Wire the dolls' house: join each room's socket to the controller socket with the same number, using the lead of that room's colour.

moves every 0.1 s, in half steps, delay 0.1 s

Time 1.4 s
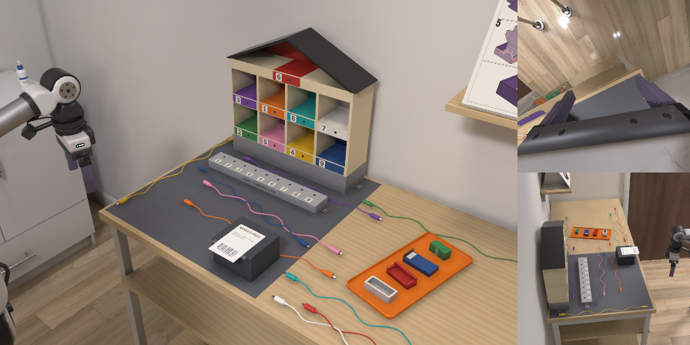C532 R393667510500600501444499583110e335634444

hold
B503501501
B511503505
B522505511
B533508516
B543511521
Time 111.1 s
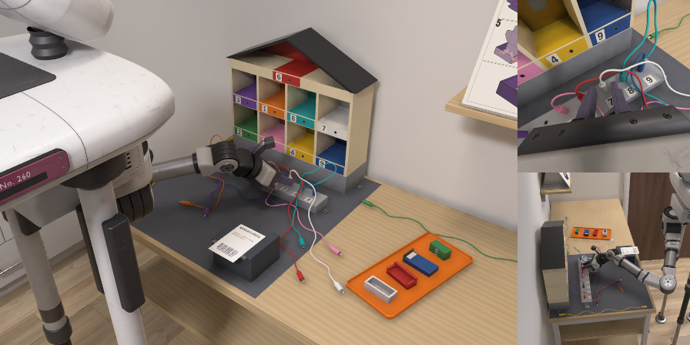C532 R515703562571557540550499413026e385684523

R435436449497500506500e442450482
R424442457497500506500e434448470
R412454483497500506500
R405470515496500507500
R402482541496500507500
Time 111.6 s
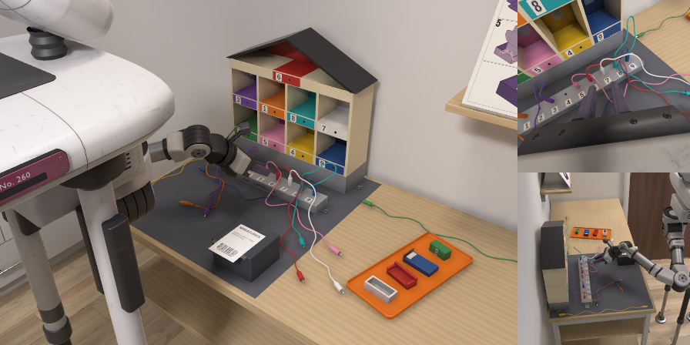C532 R497689552569561539550500413026e369673516

R404490556497498506500
R405494561497498506500
R407496562497500506500
R407496562497500506500
R407496562496500507500
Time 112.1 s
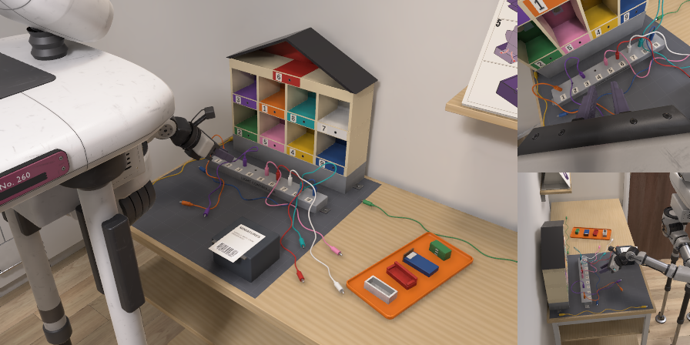C532 R470686567565566538551500414026e353661501

R408496564496500507500
R409496562497500506500
R414500566497498506500
R421502576497498506500
R443508588497500506500
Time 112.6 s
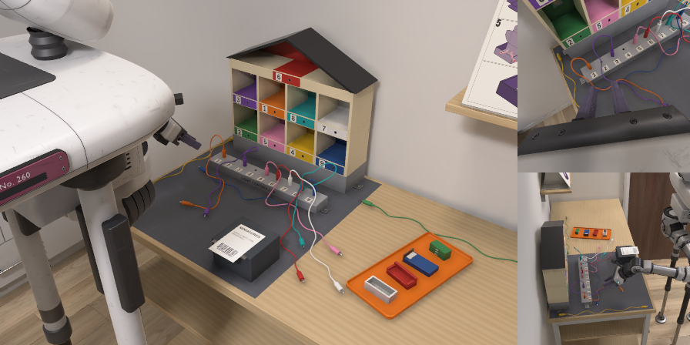C532 R449685583561570536551500414026e351659497

R469518596496500507500
R500526599497498508500
R527530598499498507500
R548534593497498506500
R558534589497498506500
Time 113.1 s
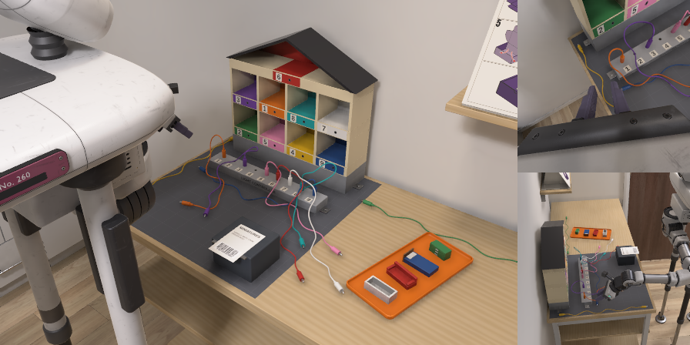C532 R444689607557574534551500414026e360657512

R562534588499498507500
R562534585499500507500
R559534582499500507500
R554530574499498507500
R541522552
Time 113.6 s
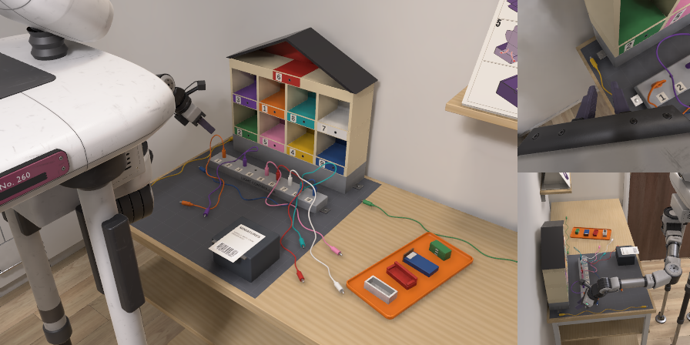C532 R459697629553578532551500414026e383656532

R521510524500498503500
hold
hold
R501500501
hold
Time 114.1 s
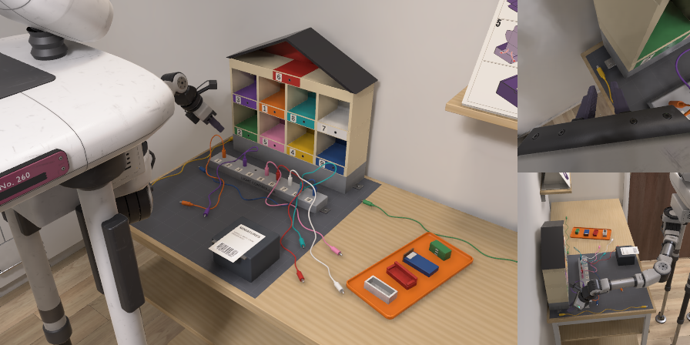C532 R464700636551579532552501415026e392656537

hold
R527526518506500492506
R551552537511498483500
R552564535510498482500
R533552524509498486500
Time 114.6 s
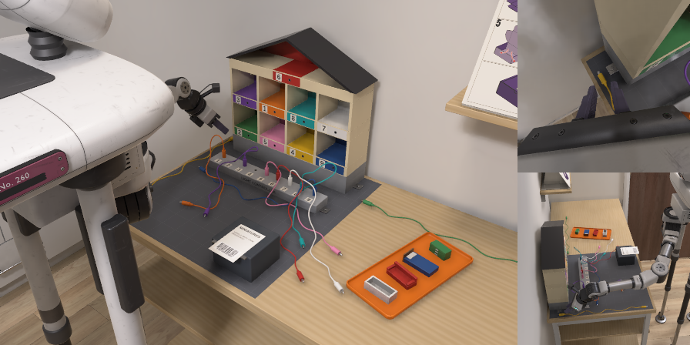C532 R471706641557574536553501415032e399663538

R514536511
R504526504
R501514501
hold
hold
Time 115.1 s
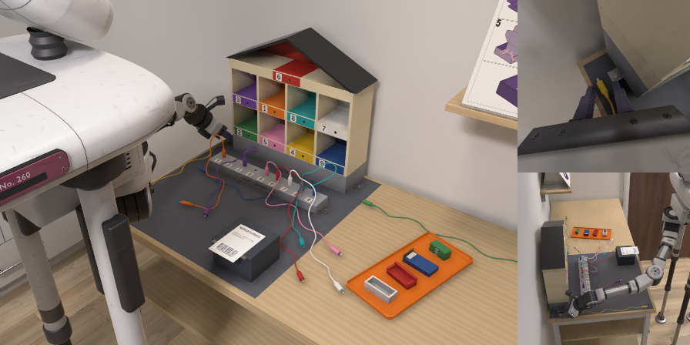C532 R474713643560570538553501415032e401667538

R500502500500500500468
hold
hold
hold
hold
hold
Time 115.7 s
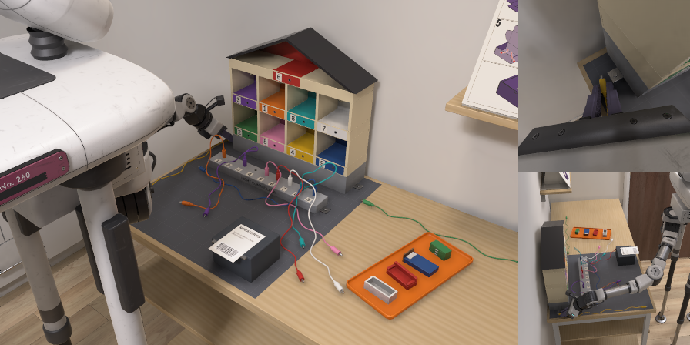C532 R474713643560570538553501415011e401667538

hold
hold
R500478500
R499452499500498500500
R490420490500496500500
R484406479500496500500
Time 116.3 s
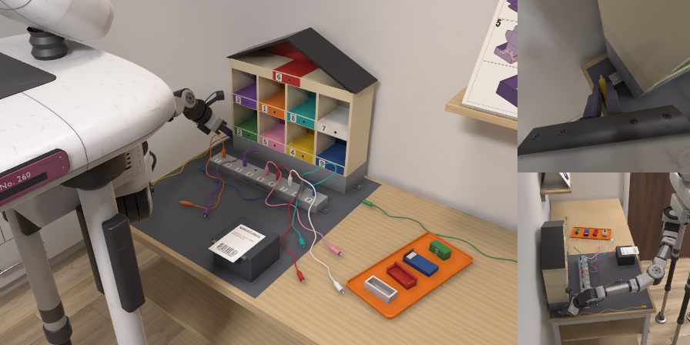C532 R474707643560570539554501416010e400665538

R475400466500494500500
R468402456500494500500
R462406448500494500500
R460410441499494499500
R465416433499494499500
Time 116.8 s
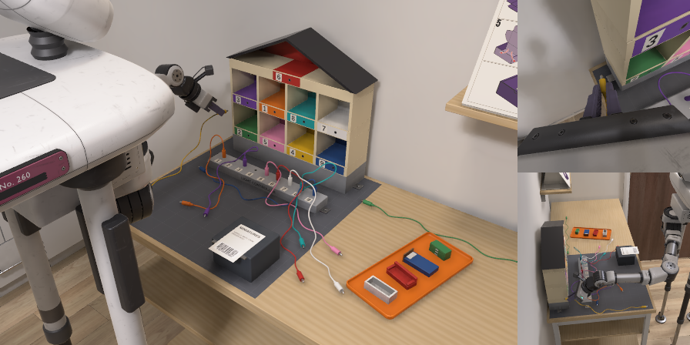C532 R465680631557570543559501419010e380650531

R473422428499494499500
R496436417500494500500
R518450408500494500500e459470465
R544472408500494500500e475474475
R564490414499494499500
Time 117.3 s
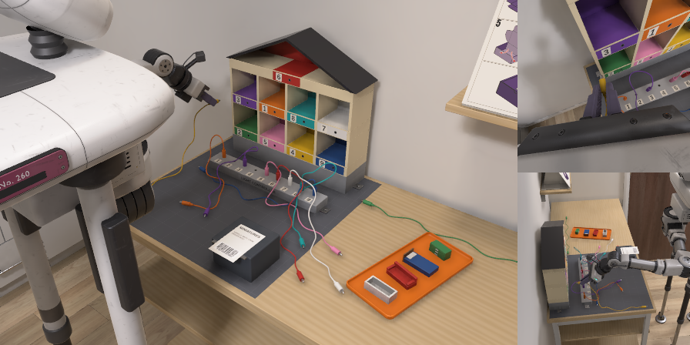C532 R465665609554570546564501423010e367641521

R578510419499494499500
R582510424500494500500
R582516427500494500500
R582518427500494500500
R582518427499494499500
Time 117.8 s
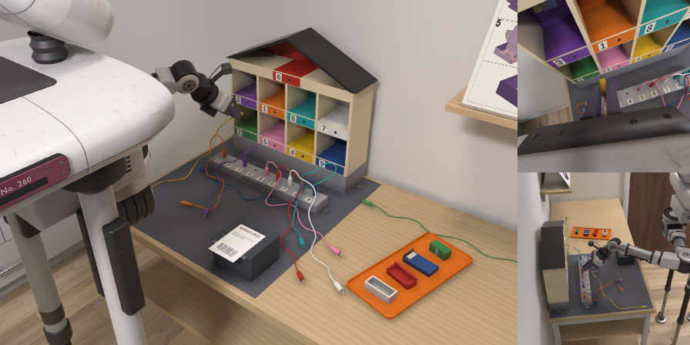C532 R485669588551570549568501427010e371635524

R584518425499494499500
R584524428500492500500
R584532436500492500500
R582548452500494500500
R578566468499494501500
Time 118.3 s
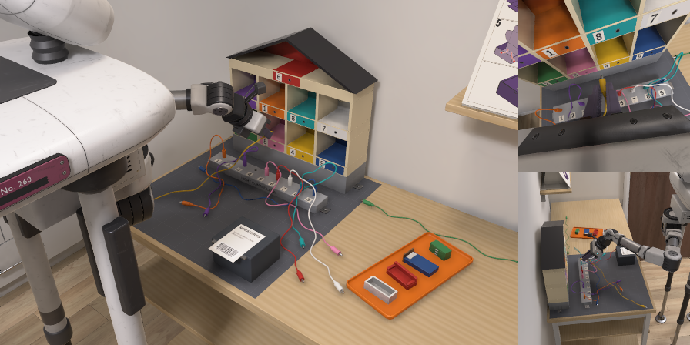C532 R504675572549570552572501431010e383635533

R566580490500494500500
R552584510500494500500
R534572520
R521552518500498500500
R510528510
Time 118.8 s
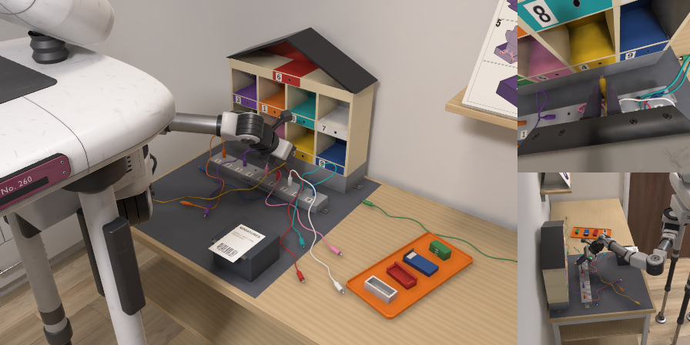C532 R519695572546570554575501434010e401648541

hold
hold
hold
hold
R507502513
R516504524
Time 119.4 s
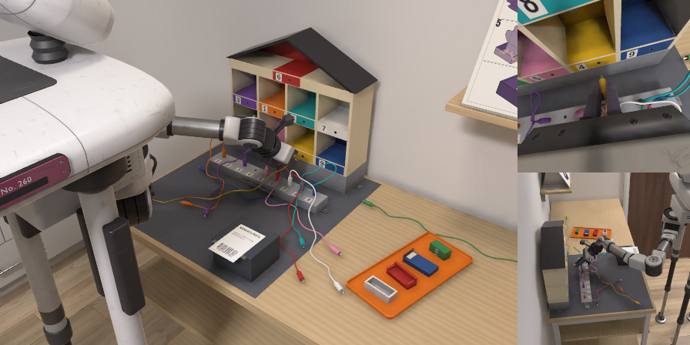C532 R519696573546570554575501434010e402649542

R518506524
R514504517
R510500513
R507500510e504494501
R506500508
